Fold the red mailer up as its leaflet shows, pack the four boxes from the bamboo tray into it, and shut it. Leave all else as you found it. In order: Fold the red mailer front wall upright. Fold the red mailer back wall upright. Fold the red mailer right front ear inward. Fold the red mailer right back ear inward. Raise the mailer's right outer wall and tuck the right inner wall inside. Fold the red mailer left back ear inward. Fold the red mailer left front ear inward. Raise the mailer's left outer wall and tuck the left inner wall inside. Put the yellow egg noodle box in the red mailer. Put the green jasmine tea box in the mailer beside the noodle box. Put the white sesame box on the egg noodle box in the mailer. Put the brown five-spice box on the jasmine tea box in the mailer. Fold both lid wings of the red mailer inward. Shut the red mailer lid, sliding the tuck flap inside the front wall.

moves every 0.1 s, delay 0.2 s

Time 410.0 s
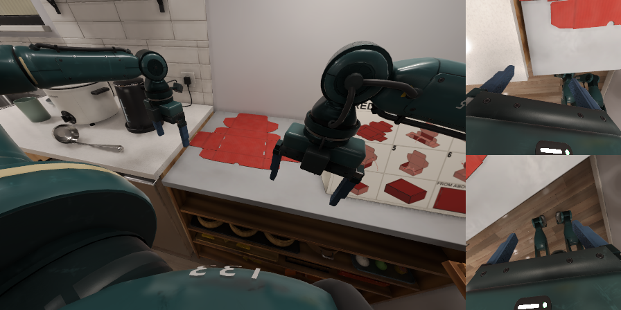C540 R538566302500600500585500447110e600521262 L451575357500600499585499448110e397514306 E532540

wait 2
L500501502501501500500
L499503505503502500500
L498505509505503499500
L498506512507505499500
L498507516508507499500
L498509519510509499500
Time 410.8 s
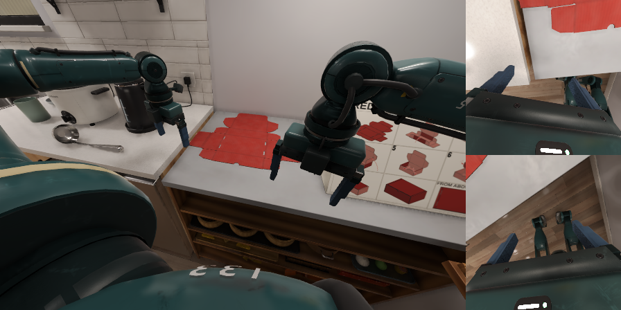C540 R538566302500600500585500447110e600521262 L451576359501600505583502445110e396515306 E532540

L499509522512510500500
L501509524515512500500
L503509526516514500500
L506509528518516501500e495519500
L509507529520518502500e495524501
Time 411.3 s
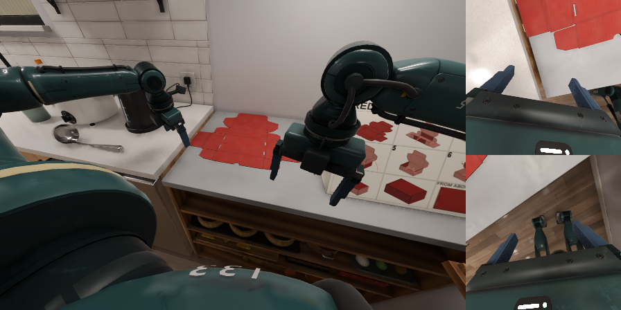C540 R538566302500600500585500447110e600521262 L451581372506596528570516430110e393523305 E532540

L515505529521521502500e496526502
L521501529523523503500e498525503
L528498527525525505500e501524505
L536494523527527506500e503524507
L543490519529529507500e504526507
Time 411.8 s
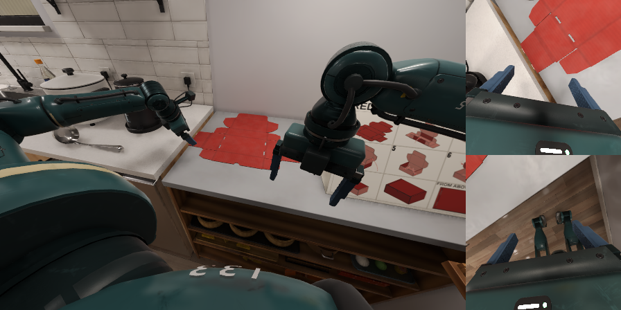C540 R538566302500600500585500447110e601521262 L460583387518579559537550422110e392536307 E532540

L551484514531531507500e506525509
L558477508534531507500e510523511
L563467503537531506500e512522512
L564456498539530504500e514520513
L561445494541529501500e515514514
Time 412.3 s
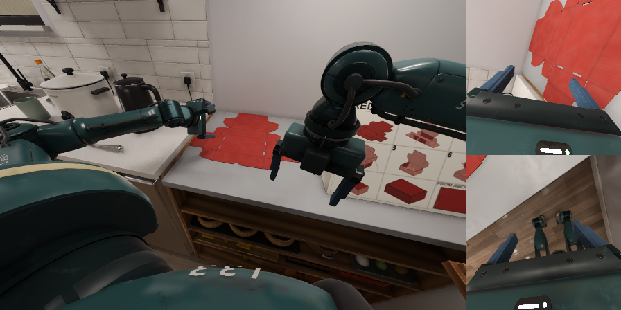C540 R538566302500600500585500447110e600521262 L485575393546546576495587450110e395547311 E532540

L554441490541528499500e516511514
L546443485538527499500e514506513
L540450478536527501500e514502513
L536460471535527504500e515501513
L532473466533526507500
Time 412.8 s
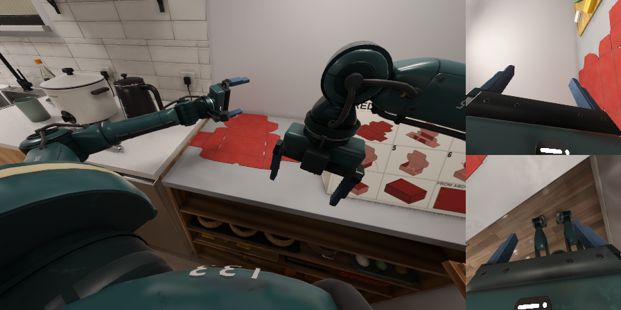C540 R538566302500600500585500447110e600521262 L516544386585493552487594533110e404554319 E532540

L528486464531525511500
L524498465530525514500
L519508467528524517500
L513517472527522520500e516493512
L507524478525520522500
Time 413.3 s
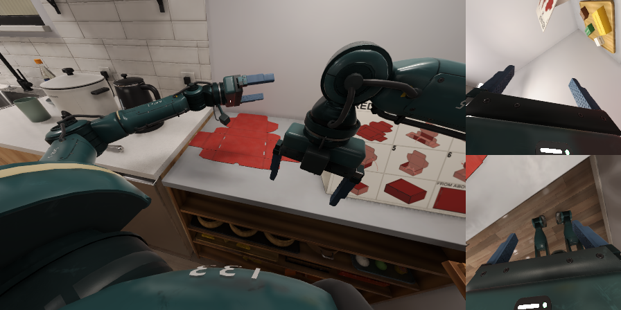C540 R538566302500600500585500447110e600521262 L529538370600494508497562578110e411553325 E532540

L501529485522518523500
L495530491521516524500
L489529498519514525500
L484527503517512525500
L481524508515509525500
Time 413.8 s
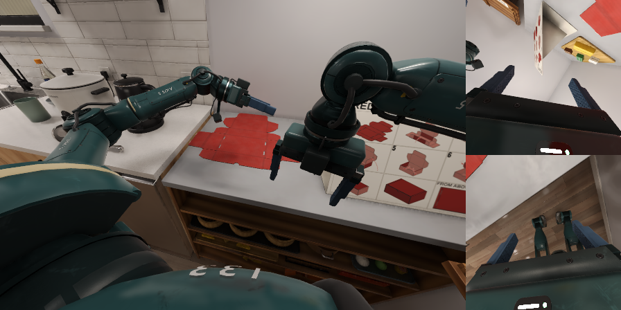C540 R538566302500600500585500447110e600521262 L530552362591537481510526596110e418548331 E532540

L478520511513507524500
L477516513511505522500
L476512513510503521500
L477508513509502519500
L479505512507501516500
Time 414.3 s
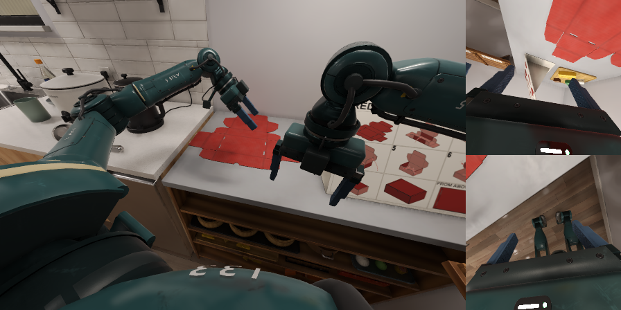C540 R538566302500600500585500447110e600521262 L519562367563576483517508598110e424541334 E532540

L481503511506501514500
L484501509505500512500
L488500507503500509500
L491500505502500506500
hold
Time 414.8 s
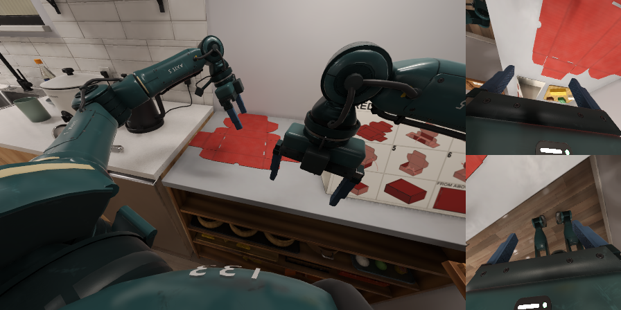C540 R538566302500600500585500447110e600521262 L509564373541591492517501599110e427537335 E532540

L498500501
hold
L500500500
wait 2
B500504499
B500510498
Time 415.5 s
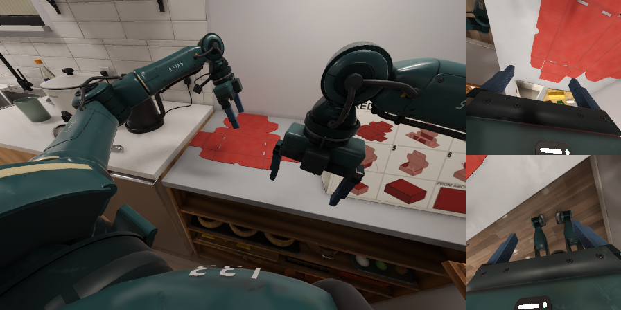C540 R538566302500600500585500447110e600521262 L507564374537593493517500598110e428536335 E532540

B501517496
B501522495
B501527494
B501531493
B502534492
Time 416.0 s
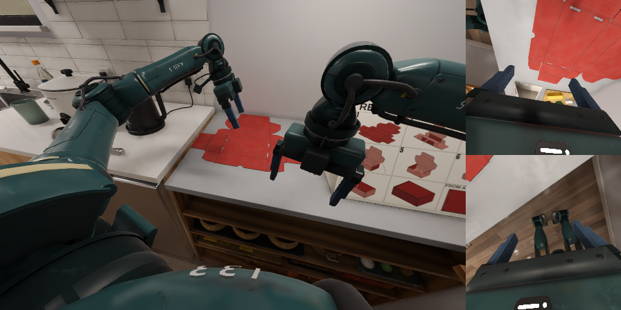C540 R538566302500600500585500447110e601521261 L507564374537593493517500598110e429536334 E532540

B502535492
B502536492
B502535492
B502532492
B501528493
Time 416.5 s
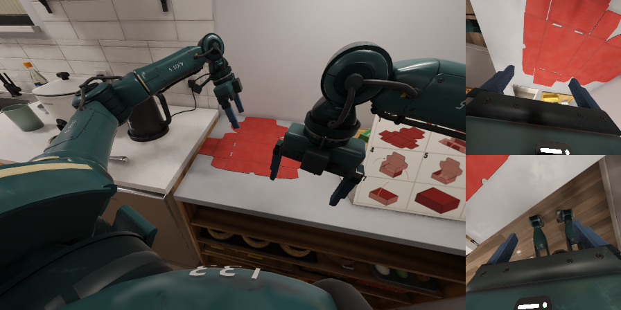C540 R538566302500600500585500447110e602521261 L507564374537593493517500598110e429536334 E532540

B501524494
B501518496
B501512497
B500506499
hold
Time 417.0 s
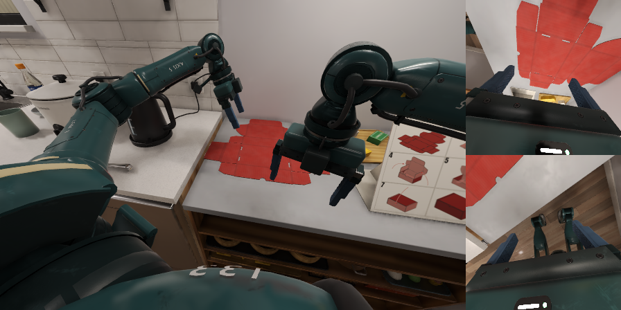C540 R538566302500600500585500447110e601521261 L507564374537592493517500598110e429536335 E532540

hold
hold
hold
hold
hold
R500504500e500504500 L500504500e500504500
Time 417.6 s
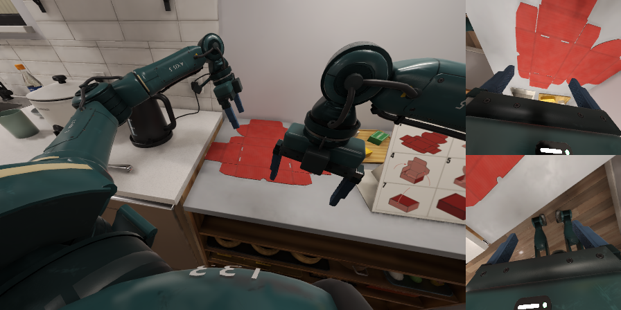C540 R538566302500600500585500447110e600521262 L507564374537593493517500598110e428536335 E532540

R500512500e500512500 L500512500e500512500
R500520500e500519500 L500520500e500519500
R500524500e500523500 L500524500e500522500
R500523500e500523500 L500523500e500523500
R500519500e500521500 L500519500e501521500
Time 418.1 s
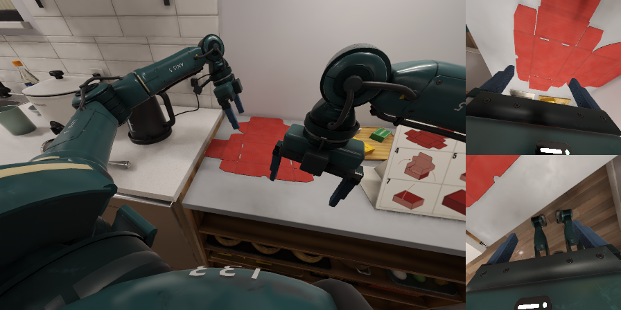C540 R538567302500600500585500447110e600520262 L507565374537593493517500598110e428535335 E532540

R500511500e500513500 L500511500e501514500
hold
L500500500
hold
hold
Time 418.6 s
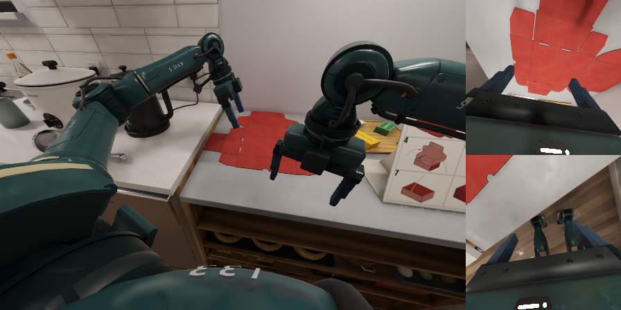C540 R538566302500600500585500447110e600521262 L507564374537593493517500598110e428536335 E532540

hold
R502507498506513503491 L509509510500500500487
R504514496512526505483 L519518521500500500473
R505518495515531507500 L525524526
R505517495515531507488 L524523527500500500472
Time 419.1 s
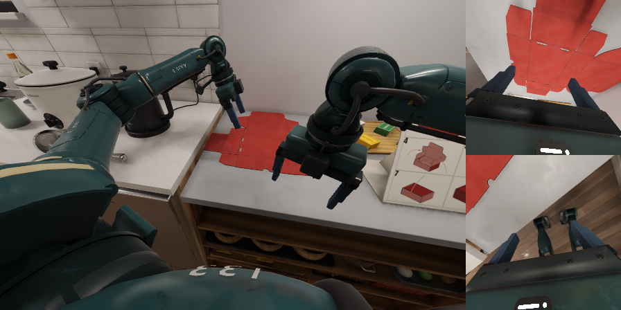C540 R539568301498600506577505437101e602522261 L510566377537592493517500598102e430536336 E532540

R504517494515532507500 L522523527
R504516494515531507490 L523523527501500500479
R504517495515531507500 L522528526
R505517495515532507491 L520532523
R504517495515532507500 L512532514
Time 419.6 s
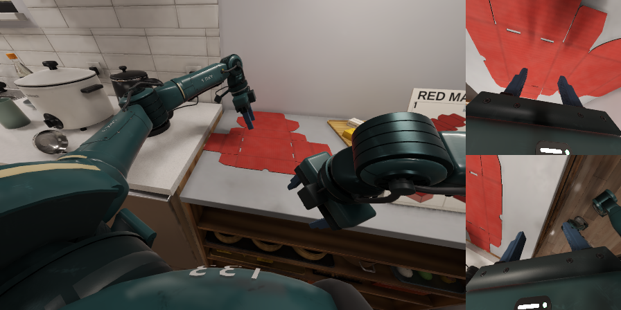C540 R541577298498594535530534411074e611525252 L522579391537593493518500598059e448539340 E532540

R504515495514530507500 L504529505
R502509497509519505500 L500521502
R501503499504507502500 L500514501
hold
hold
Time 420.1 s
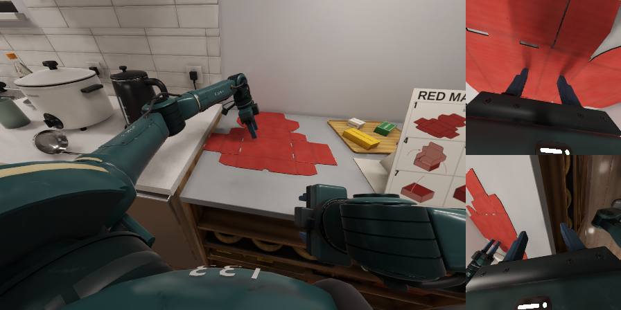C540 R543584296509584554485555418066e611530254 L526593395537593493518500598059e458545341 E532540

hold
L500500500
hold
L500501500
L500502500
L500503500
hold
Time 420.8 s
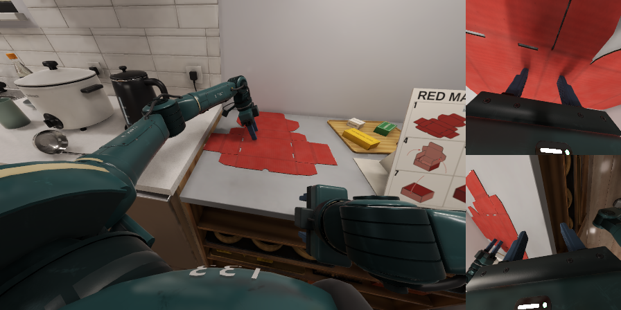C540 R543584296509584554485555418066e611530254 L526594395537593494518500598059e458546341 E532540

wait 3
L500502500
L500503500
hold
hold
R500503502 L500504500
R501505503 L500505500
R501506504 L500505497
R501506504 L499505494
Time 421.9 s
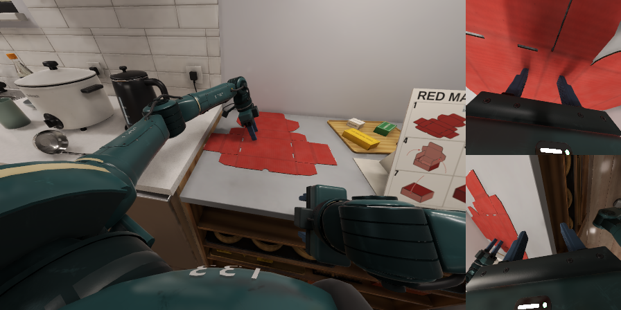C540 R543585297509584554485555418066e611531254 L526594396537593493518500598059e458546341 E532540

R500506504 L499505488
R500506504 L499505482
R501506504 L499505475
R501506504 L499504470
R501506503 L498504465
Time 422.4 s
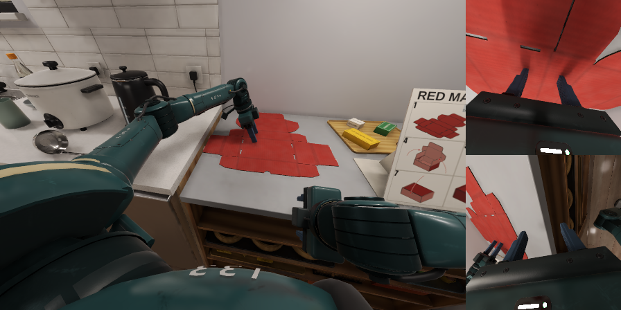C540 R543588299509584554485555418066e611533255 L526594390538592494518499598058e453547341 E532540

R500506504 L498504462
R500506504 L498504459
R501506504 L498504457e476498495
R501506503 L498504456
R501506503 L498504456
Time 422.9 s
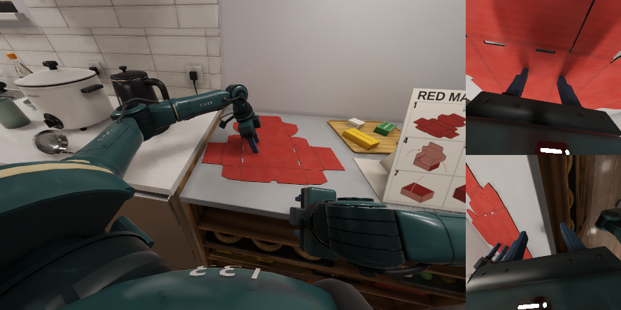C540 R544591300509584554485555417066e611535255 L525595372537593494518499598058e440548339 E532540

R500505504 L498504457
R500506504 L498504459
R500506504 L498504463
R501506504 L498504467
R501506504 L498504472
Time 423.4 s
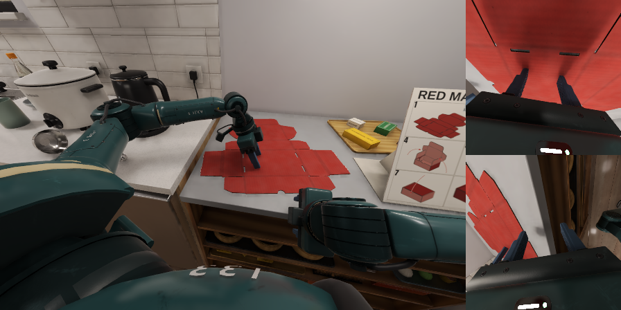C540 R544594302509584554486555417066e611537255 L524594351538592494518499598058e430547336 E532540

R501506503 L499504477
R500505503 L500504483
R500504503 L500504489
R500503502 L499504493
hold
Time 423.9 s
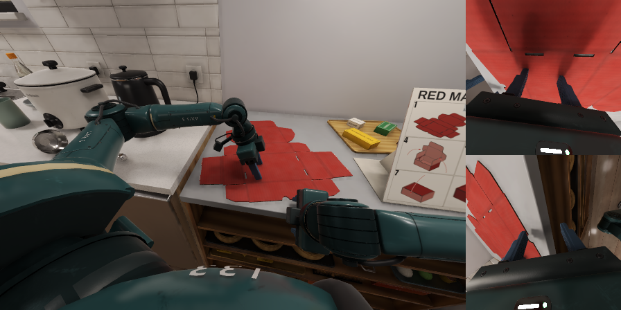C540 R544597304509584554486555417066e610539256 L523594340537592494518500598058e428547335 E532540

hold
hold
R503500501500498500500 L500504499
R506500503500495500500 L500505498
R507500504500493500500 L498505493
R507500504500492500500e508495489 L497505487
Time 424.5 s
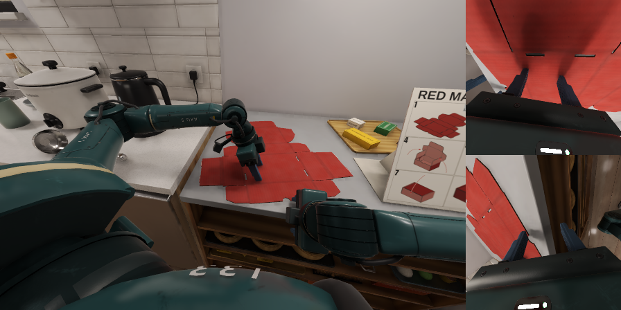C540 R545597304509584554486555417066e611539255 L523594339538592493518500598058e428547335 E532540

R507500504500492500500e508493489 L494505477
R507499504500492500500e509496488 L492505469
R507499504500492500500 L492505465
R507501503500493500500 L492505465
R506501503500494500500 L493505472
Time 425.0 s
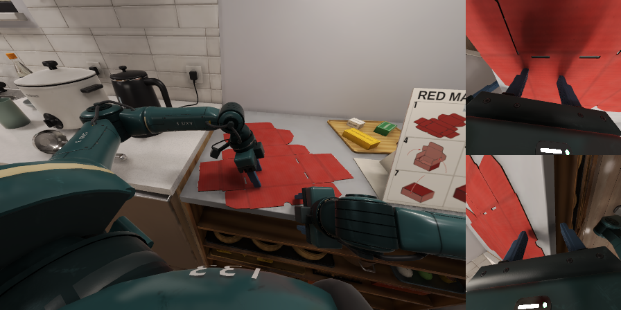C540 R548597306501584555498555416066e616537249 L522595331538592494517499598058e425547334 E532540

R505500503500494500500 L495505480
L497505489
hold
L499505497
hold
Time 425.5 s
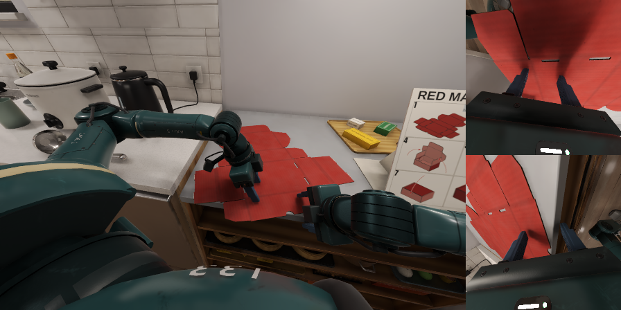C540 R551598308495584554507555417066e619537245 L519595320538592494517500598058e423547333 E532540

R501500501
R502500502500498500500
R503500503500497500500 L499505497
R505500504500496499500 L499505493
R506500505501496499500 L499505488
R508500506501496499500 L499505485
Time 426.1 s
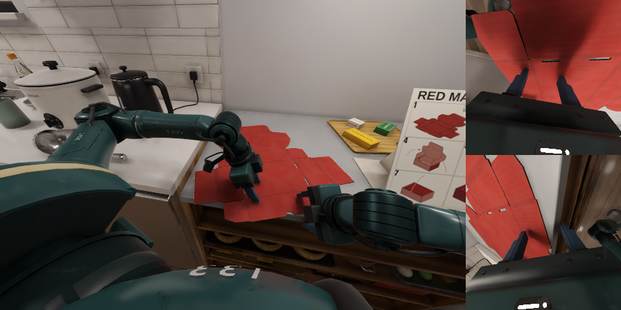C540 R551598308493584554509554416067e619537244 L519595320538592494517500598058e423547333 E532540

R508500507 L499506485
R508500507502499498500 L499506491
hold
hold
L500505498
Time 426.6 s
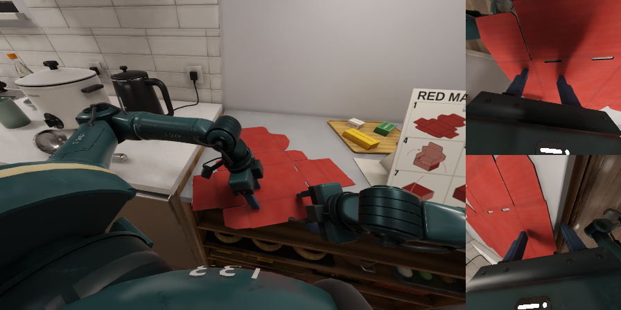C540 R551598308489585552513553416067e621536243 L519595315538592494517499598058e424547334 E532540

R509500508502499497500
L500505497
R510500508503499497500 L501505497
L501505497
R510500509 L502505497
hold
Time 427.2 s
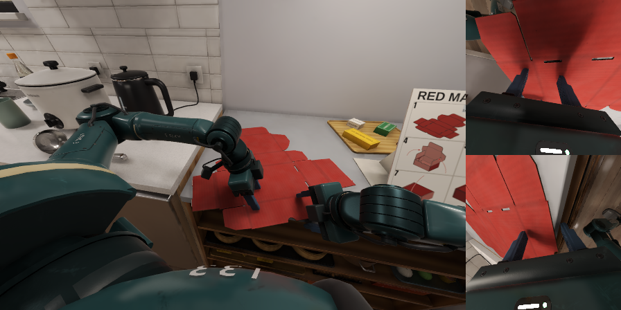C540 R551598308488585551514553416068e621536242 L519595314538592494517499598058e424547334 E532540

hold
hold
R508496497 L501496499e501494501
R507488487 L501489502500499501500
R504473484 L502486516500494500500
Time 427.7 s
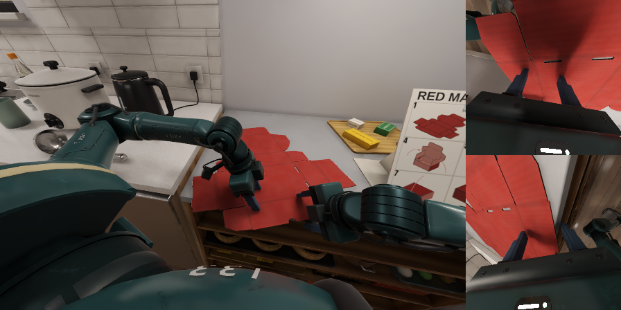C540 R552598308488585551514553416067e621536242 L519595314537593494518500598058e425547334 E532540

R504463491501499498500 L500490529500490500500
R509469512497499498500e497475498 L500496537500487500500
R516482533493500498500 L501499538500487500500
R519493547491500498500 L500499539500487500500
R521498553490500498500 L500499539500487500500
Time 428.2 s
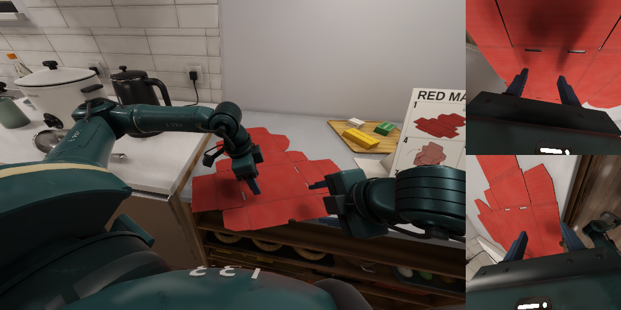C540 R556584307491586551516552416066e622528237 L519590325537593499503500600059e423544334 E532540

R521501555490500498500 L500502534500488500500
R521502554491500499500 L501504527500490500500
R518509548492500499500 L500507516501494500500
R515516538494500498500 L500510505
R509519522497500498500 L500510500
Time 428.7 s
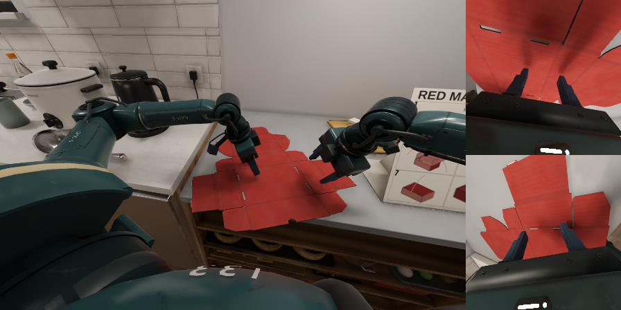C540 R567583334493594535517535408066e613527251 L519591343537593506482500598059e424545333 E532540

R503518508 L500508500
R501515500500500500500 L501506500
R500512499 L500506500
R501507500 L500505500
hold
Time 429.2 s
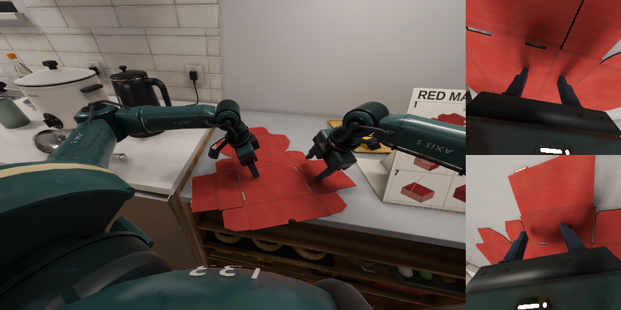C540 R570592342494595530518530406066e606532259 L519595343537593507482500598059e424546333 E532540

hold
R501505498500502500500 L501505501500502500500
R502505495500504500500 L502505502500504500500
R502506489500508500500 L504505504500508501500
R503506483500512500500 L505506506500511501500
R503507477499515500500 L507506507500514500500e507500503
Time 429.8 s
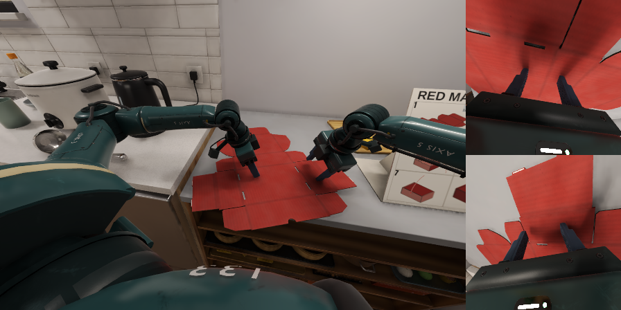C540 R570592341495595531514531406065e607532259 L520595344538592506485500599059e424547334 E532540

R502507475499517500500 L509506507500517500500e509500504
R500507474499518500500e508492489 L510506507500518501500
R499507473499518501500e506492491 L511506507500518501500
R497507475498516501500 L510506505501516500500
R497507478498514501500 L510506504500514500500
